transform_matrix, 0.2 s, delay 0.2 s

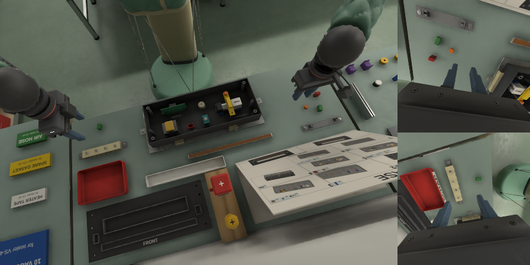R 753 -162 149, 0 0 -100, -97 -23 0, 60. L 646 534 82, 0 0 -100, 23 -97 0, 30. Camera 975 241 665, -34 -7 -94, 1 100 -8
right matrix: 0.227 -0.974 -0.004 0.753 -0.974 -0.227 0.003 -0.162 -0.004 0.003 -1.000 0.149; gripper: 0.060
left matrix: 0.973 0.231 -0.003 0.646 0.231 -0.973 -0.004 0.534 -0.004 0.003 -1.000 0.082; gripper: 0.030

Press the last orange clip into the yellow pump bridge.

right matrix: 0.228 -0.974 -0.005 0.753 -0.974 -0.228 0.004 -0.162 -0.005 0.004 -1.000 0.149
left matrix: 0.973 0.231 0.003 0.652 0.231 -0.973 -0.002 0.578 0.003 0.003 -1.000 0.043
